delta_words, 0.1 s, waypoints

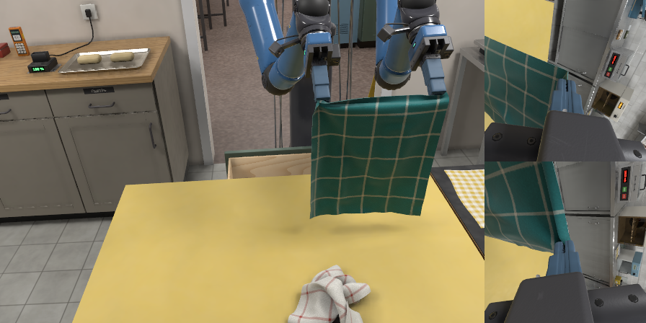R 137 379 822, 0 59 -81, 0 -81 -59, 2. L 366 379 818, 0 60 -80, 0 -80 -60, 1. Base. Camera 1547, -4 54 84, 100 7 0

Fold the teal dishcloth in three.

R down 22 near 20 tipnear 1 open 1 L down 23 near 19 tipnear 1 open 1 B500499500
